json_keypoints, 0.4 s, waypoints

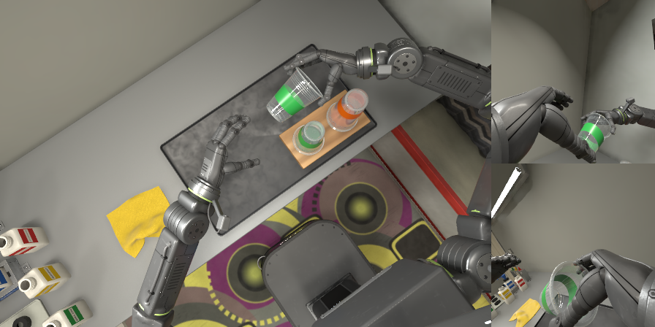R 562 -160 314, -7 91 -41, 99 13 12, 81, tips 12 -15 100, 18 90 104, 3 79 105, -10 79 102, -24 81 90. L 517 14 354, -4 -94 -33, -75 25 -61, 81, tips 12 9 104, 18 -88 104, 3 -88 105, -10 -88 102, -23 -87 86. Base. Camera 388 95 1025, 14 -7 -99, -57 -82 -2
{"right": {"points": [570.5, -268.8, 363.2, 512.6, -166.0, 308.3, 611.7, -153.2, 319.9], "thumb": [12.3, -14.7, 100.4], "index": [18.2, 90.1, 103.9], "middle": [3.4, 78.5, 105.1], "ring": [-10.5, 78.7, 101.9], "little": [-23.6, 80.6, 89.6]}, "left": {"points": [522.0, 126.9, 393.3, 478.9, 26.1, 323.2, 554.6, 1.2, 384.6], "thumb": [12.3, 8.9, 103.8], "index": [17.9, -87.8, 104.3], "middle": [3.1, -88.2, 105.3], "ring": [-10.4, -88.2, 102.1], "little": [-23.2, -86.9, 86.3]}, "base": [0.0, 0.0, 0.000]}

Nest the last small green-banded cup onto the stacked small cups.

{"right": {"points": [530.7, -233.9, 377.5, 482.2, -114.1, 362.2, 582.7, -115.2, 366.0], "thumb": [12.6, -12.9, 101.5], "index": [18.0, 88.1, 104.8], "middle": [3.5, 78.1, 104.8], "ring": [-10.5, 78.5, 101.9], "little": [-22.8, 80.3, 89.2]}, "left": {"points": [531.8, 149.4, 381.0, 487.0, 32.5, 345.5, 563.8, 26.7, 410.3], "thumb": [12.4, 9.7, 103.7], "index": [17.9, -87.9, 104.3], "middle": [3.1, -88.4, 105.2], "little": [-23.0, -86.1, 86.9]}, "base": [0.2, -0.1, 0.000]}
